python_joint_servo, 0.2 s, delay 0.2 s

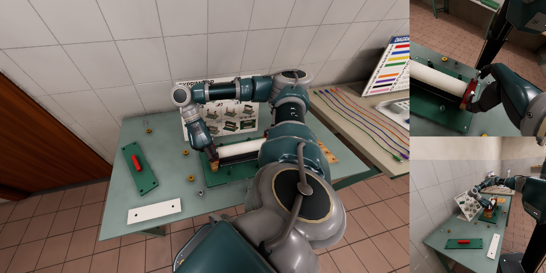R joints 85 69 -93 115 118 -108 -94, 306 -277 160, -17 -28 -95, -86 51 1, 78, tips 16 0 124, 23 94 126, 6 93 125, -10 43 55, -22 42 51. Torso joints 692. Base. Head -43 52. Camera 108 -57 607, 45 -42 -79, -68 -73 0
arm.servo_j([1.476, 1.204, -1.622, 2.003, 2.068, -1.881, -1.632])
arm.gripper.move(0.078)
arm.move_thumb(0.016, 0.000, 0.124)
arm.move_index(0.023, 0.094, 0.126)
arm.move_middle(0.006, 0.093, 0.125)
arm.move_ring(-0.010, 0.043, 0.055)
arm.move_little(-0.022, 0.042, 0.051)
torso.move(0.692)
base.move(0.000, 0.000, 0.000)
head.move(-0.751, 0.900)

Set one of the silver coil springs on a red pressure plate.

arm.servo_j([1.561, 1.186, -1.642, 2.003, 2.134, -1.909, -1.595])
arm.gripper.move(0.093)
arm.move_thumb(0.015, -0.007, 0.124)
arm.move_index(0.023, 0.101, 0.126)
arm.move_middle(0.006, 0.101, 0.125)
arm.move_ring(-0.010, 0.041, 0.060)
arm.move_little(-0.022, 0.040, 0.056)
torso.move(0.691)
